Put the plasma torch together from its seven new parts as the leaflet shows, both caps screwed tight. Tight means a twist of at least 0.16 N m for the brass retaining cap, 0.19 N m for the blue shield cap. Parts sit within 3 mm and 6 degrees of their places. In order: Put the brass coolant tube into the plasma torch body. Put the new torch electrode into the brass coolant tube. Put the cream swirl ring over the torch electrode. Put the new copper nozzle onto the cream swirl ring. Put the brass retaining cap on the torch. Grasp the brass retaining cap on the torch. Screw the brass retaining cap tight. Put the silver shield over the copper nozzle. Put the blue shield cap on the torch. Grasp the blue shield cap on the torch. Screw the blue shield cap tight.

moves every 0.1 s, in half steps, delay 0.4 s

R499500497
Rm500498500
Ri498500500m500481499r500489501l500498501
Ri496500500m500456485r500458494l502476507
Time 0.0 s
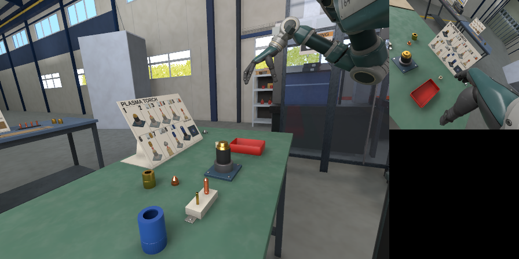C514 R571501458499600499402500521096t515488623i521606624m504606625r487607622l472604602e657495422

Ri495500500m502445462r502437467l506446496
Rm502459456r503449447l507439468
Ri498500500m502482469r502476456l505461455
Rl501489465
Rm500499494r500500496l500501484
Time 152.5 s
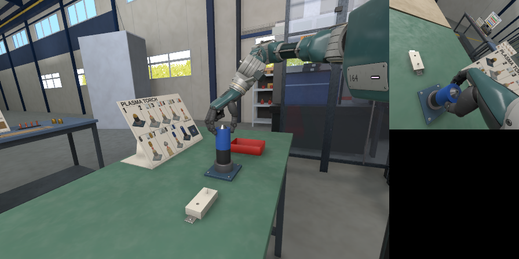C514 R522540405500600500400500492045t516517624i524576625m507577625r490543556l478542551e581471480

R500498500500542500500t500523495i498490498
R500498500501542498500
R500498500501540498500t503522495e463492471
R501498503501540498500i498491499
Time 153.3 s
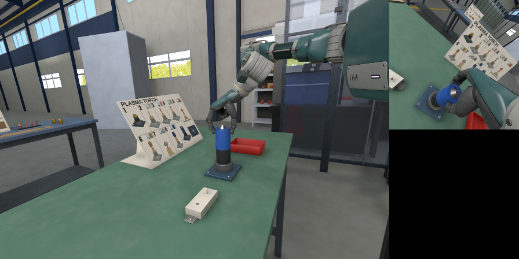C514 R522540405500600499415500552045t512516624i524575625m507577625r490543556l478542551e564472469

R504498502501516498500
R503498499500496500500t509523496
hold
R503498499
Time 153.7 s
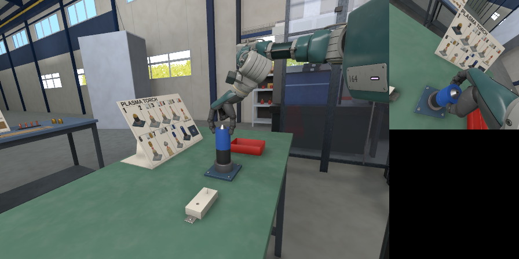C514 R522540405500600500427500568045t512516624i525575626m508577625r490543556l478542551e560472465

hold
Rt509523496
Rt505513499i498495500m500494499
Rt500501500i500499500m500499500
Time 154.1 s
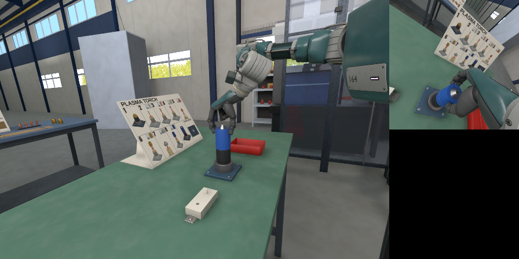C514 R522540405499600499426500567045t513516624i525575625m506577625r490543556l478542551e561472466

Rt500499500i500501500m500501500
Rt500499500i500502500m500502500
Rt501499500i500502500m500502500
Rt501498500i500503500m500503500
Rt502493500i499508500m500507500r500499502l500499502
Rt502491500i499511500m500510500r500498506l500498505
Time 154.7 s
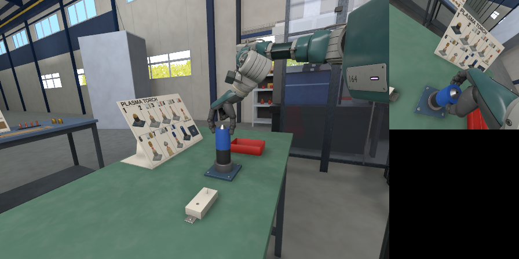C514 R522539405500600500426500568050t512513625i525577625m506579625r490543556l478542551e561472466

Ri499508500m500507500r500499505l500499504
Rt501497500r500499503
Rr500500502l500500502
Rr500500502
R502492496r500500502
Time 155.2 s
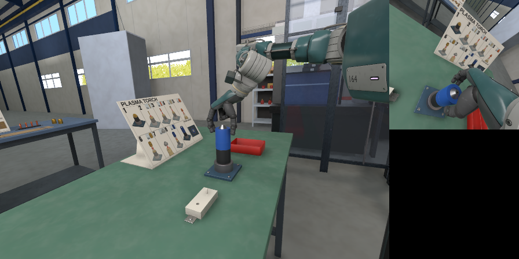C514 R522539405500600500427500568068t514505625i524588626m506588625r490541561l478540555e560472465

R502476496r500500502l501500502
R501454498r500500502
R503434499r500500502
R504426497l500500501e515454505
R502430496r500499501
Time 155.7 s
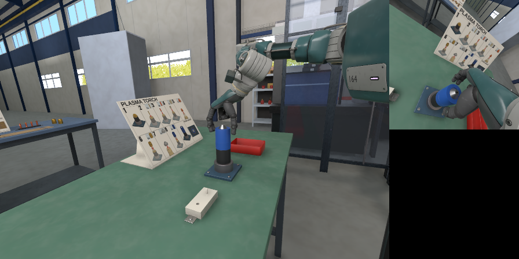C514 R522538405500600500427500568069t515505625i524588625m506589625r490541563l478540557e560472465

R500442496l500499501
R501460498
R501476498
hold
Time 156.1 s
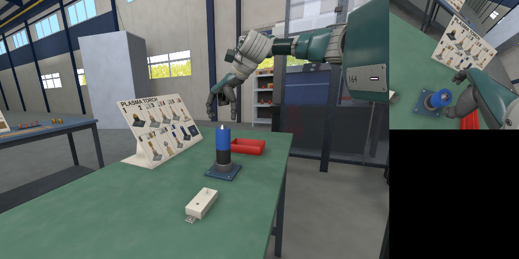C514 R522523405499600499427500568069t515505625i524588625m506589625r490541565l478540559e563462466

hold
hold
hold
hold
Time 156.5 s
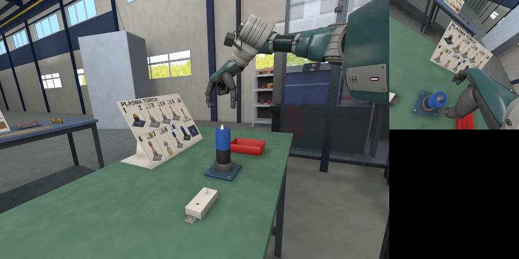C514 R522517405500600499427500568069t515505625i524588625m506589625r490540566l478539560e564460466

hold
hold
hold
hold
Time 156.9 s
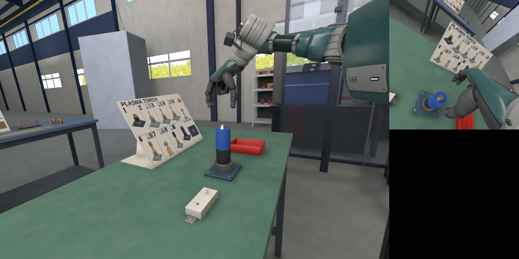C514 R522517405500600499427500568069t515505625i524588625m506589625r490540566l478539560e564460466

hold
hold
hold
hold
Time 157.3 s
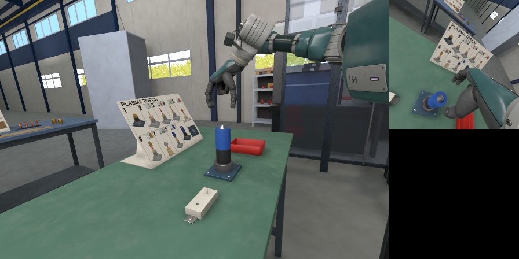C514 R522517405500600499427500568069t515505625i524588625m506589625r490540566l478539560e564460466

done
